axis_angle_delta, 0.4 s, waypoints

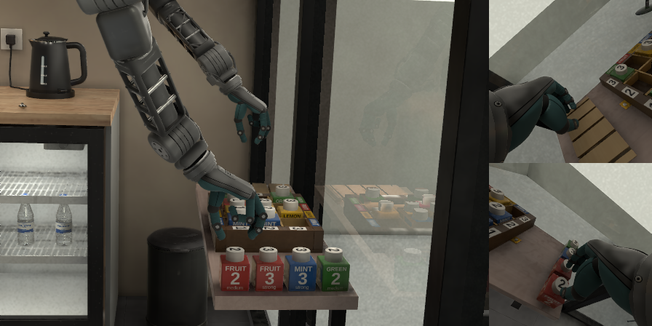R 262 -356 110, 10 1 -100, 100 0 10, 42, tips 15 18 124, 24 76 126, 6 75 126, -10 41 66. L 355 290 165, 0 0 -100, -98 19 0, 20, tips 15 -29 124, 24 -64 125, 6 -64 125, -10 -40 66. Base. Camera 116 -1829 582, 10 97 -22, 99 -10 4

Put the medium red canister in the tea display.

right position: 0.0 -0.1 -2.9; rotation: -0.23 0.97 -0.11 0.7; gripper: 4.3; thumb: 0.1 0.0 0.0; index: 0.0 0.0 0.0; middle: 0.0 0.0 0.0; ring: 0.0 0.0 0.0
left position: 0.0 0.0 0.0; gripper: 2.0; thumb: 0.0 0.0 0.0; index: 0.0 0.0 0.0; middle: 0.0 0.0 0.0; ring: 0.0 0.0 0.0
base: 0.0 0.0 0.0
